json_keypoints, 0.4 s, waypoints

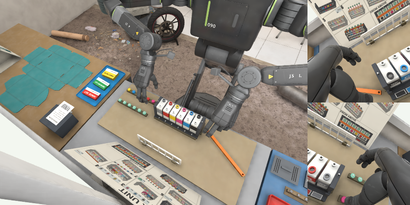R 420 -154 137, 0 16 -99, 100 -2 0, 76, tips 15 1 124, 24 93 125, 6 92 125, -10 40 66, -22 39 60. L 424 135 138, -1 -15 -99, -100 1 0, 76, tips 15 -1 125, 23 -92 125, 7 -92 125, -10 -41 66, -21 -39 60. Base. Camera 787 156 772, -44 -35 -83, -53 84 -8
{"right": {"points": [420.6, -173.5, 255.8, 372.4, -153.4, 137.6, 468.5, -155.0, 137.2], "thumb": [15.4, 1.4, 124.3], "index": [24.1, 92.8, 125.3], "middle": [6.3, 92.3, 125.2], "ring": [-10.1, 40.2, 66.1], "little": [-21.6, 38.8, 59.6]}, "left": {"points": [424.7, 152.9, 256.4, 375.9, 135.1, 138.0, 472.2, 134.0, 137.6], "thumb": [14.9, -0.7, 124.6], "index": [23.4, -92.0, 125.5], "middle": [6.5, -92.0, 125.2], "ring": [-9.8, -40.5, 66.0], "little": [-21.4, -39.3, 59.5]}, "base": [0.0, 0.0, 0.000]}

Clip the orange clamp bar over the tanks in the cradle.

{"right": {"points": [420.9, -188.6, 266.3, 372.8, -171.9, 147.5, 468.8, -173.4, 147.2], "thumb": [15.3, 1.6, 124.3], "index": [24.1, 93.4, 125.2], "middle": [6.5, 92.7, 125.2], "ring": [-10.1, 40.6, 65.9], "little": [-21.4, 38.8, 59.6]}, "left": {"points": [432.0, 167.3, 245.3, 391.3, 156.6, 126.3, 469.0, 147.8, 126.2], "thumb": [14.9, -11.6, 124.6], "index": [23.4, -81.0, 125.5], "middle": [6.5, -79.9, 125.2], "ring": [-9.8, -40.4, 65.3], "little": [-21.2, -39.4, 59.6]}, "base": [0.2, 0.2, 0.000]}
